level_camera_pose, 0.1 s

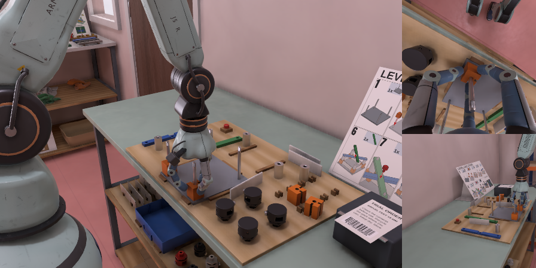R -27 466 716, -1 100 1, -53 -2 85, 34, tips 0 -20 146, 22 13 146, -24 14 146. Base. Camera 517, -1 42 91, 100 3 0
R493617429499600501447498585034t500500500i500500500m500500500 B500500500

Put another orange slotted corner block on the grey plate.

R493612429499600501447498585061t500484500i510506500m490506500
